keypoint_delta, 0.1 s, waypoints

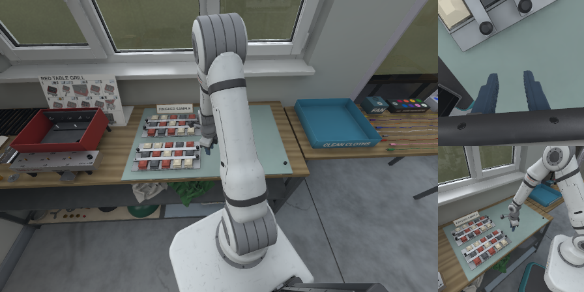R -46 707 528, 0 100 0, 34 1 94, 32. Base. Head -27 52. Camera 793, 0 79 62, 100 0 0

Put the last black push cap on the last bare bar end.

R559500500494500504510500496 B500500500 E504499
